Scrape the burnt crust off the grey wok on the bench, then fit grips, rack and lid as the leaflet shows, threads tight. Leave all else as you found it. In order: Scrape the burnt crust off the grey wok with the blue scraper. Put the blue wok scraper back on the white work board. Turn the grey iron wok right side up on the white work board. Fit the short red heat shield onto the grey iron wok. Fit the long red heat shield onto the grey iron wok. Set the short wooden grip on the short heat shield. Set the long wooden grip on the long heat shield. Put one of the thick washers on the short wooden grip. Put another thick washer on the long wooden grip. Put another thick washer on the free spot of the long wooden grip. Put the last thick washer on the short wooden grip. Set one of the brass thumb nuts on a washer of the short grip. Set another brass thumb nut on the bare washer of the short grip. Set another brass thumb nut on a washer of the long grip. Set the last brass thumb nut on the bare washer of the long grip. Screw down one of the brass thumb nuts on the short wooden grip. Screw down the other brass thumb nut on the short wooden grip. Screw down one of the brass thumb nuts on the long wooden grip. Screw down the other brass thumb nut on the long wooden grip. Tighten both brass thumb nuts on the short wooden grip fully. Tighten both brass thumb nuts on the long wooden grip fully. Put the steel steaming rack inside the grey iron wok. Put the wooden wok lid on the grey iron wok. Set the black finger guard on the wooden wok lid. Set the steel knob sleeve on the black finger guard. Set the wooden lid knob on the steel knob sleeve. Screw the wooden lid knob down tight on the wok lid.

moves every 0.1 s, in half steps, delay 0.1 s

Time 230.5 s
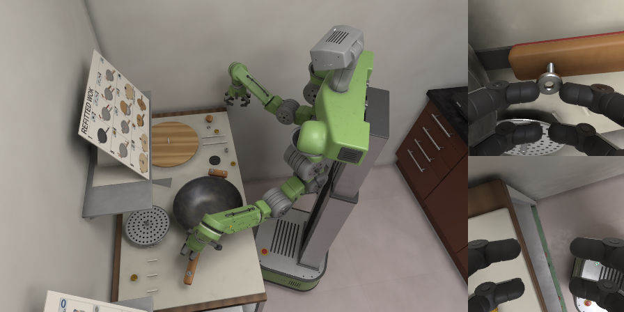C551 R510801585503598520599500487036t518474631i518526630m482526631r482474630e569769535 L458805385464592515462500407014t518517631i518487631m482490630r482510630e542775413

hold
L501502499
L503504500
L503506500i500503499
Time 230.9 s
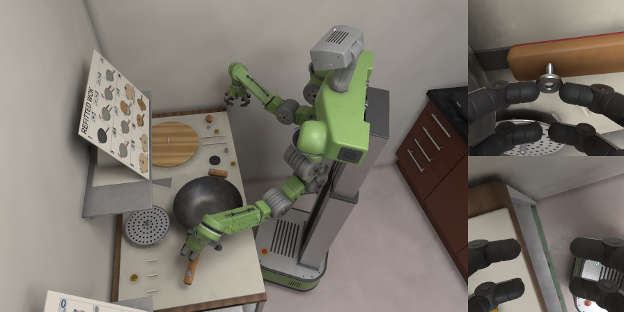C551 R510801585503598520599500487036t518474631i518526630m482526631r482474630e569769535 L458806385464592515463500407014t518517631i518487631m482490630r482510630e542775413

L503506500
L503510500
L501514501
L501514501
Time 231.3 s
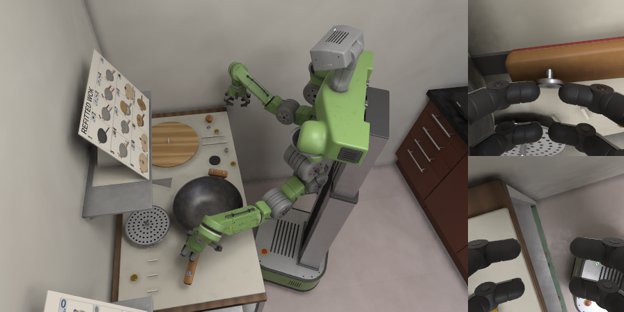C551 R510801585503598520599500487036t518474631i518526630m482526631r482474630e569769535 L458807384464592515462500407013t518517631i518487631m482490630r482510630e542776413

L500510500
hold
hold
Lr500499500
Lt500499500i500501500r500499500
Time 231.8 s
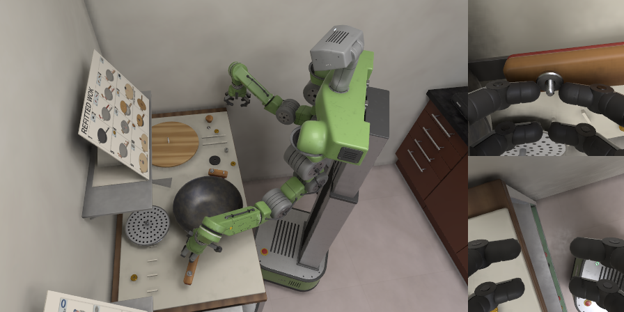C551 R510801585503598520599500487036t518474631i518526630m482526631r482474630e569769535 L458809385464592515463500407014t518517631i518487631m482490630r482510630e543777414

Lt500501500i500499500r500501500
Lt500502500i500498500m500498500r500502500
Lt500503500i500497500m500497500r500503500
Lt500503500i500496500m500496500r500504500
Lt500507501i500492500m500492500r500508500
L503500500t500512501i500486500m500487500r500513500
Lt500513500i500485500m500488500r500512500
